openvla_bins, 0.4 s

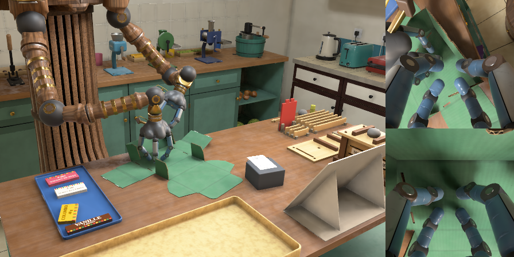R -164 126 1705, -2 92 39, 100 -1 7, 37, tips 0 -28 179, 29 0 179, 0 29 179, -28 0 179. L -143 -12 1794, -42 89 -18, -75 -23 62, 36, tips 0 28 179, 28 0 179, 0 -28 178, -23 2 177. Base. Camera 807, 2 -92 -39

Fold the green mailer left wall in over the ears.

128 128 128 128 128 128 56 128 128 128 128 128 128 128 127 128 128 128 128 151 143 113 128 127 137 47 128 128 128 128 128 128 128 128 128 125 125 129 128 128 128
